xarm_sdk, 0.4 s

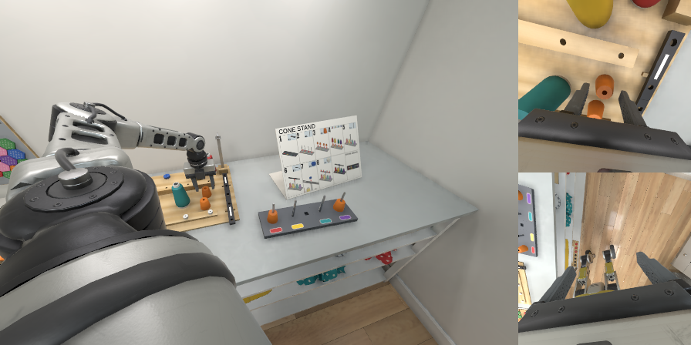R 374 -151 391, 0 0 -100, 0 -100 0, 110. L 271 621 56, 0 0 -100, 89 -45 0, 54. Base. Head 49 38. Camera 96 66 552, 51 60 -62, 76 -65 0
right.set_servo_cartesian([374.2, -151.4, 391.5, -179.9, 0.0, 0.0])
right.set_gripper_position(850)
left.set_servo_cartesian([271.2, 620.7, 55.7, -179.8, 0.1, 63.1])
left.set_gripper_position(418)
base.move(0.0, 0.0, 0.0)
head.move(49.5, 38.0)

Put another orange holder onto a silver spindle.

right.set_servo_cartesian([374.2, -151.5, 391.5, -179.9, 0.0, 0.0])
left.set_servo_cartesian([271.2, 620.7, 46.7, -179.9, 0.0, 63.1])
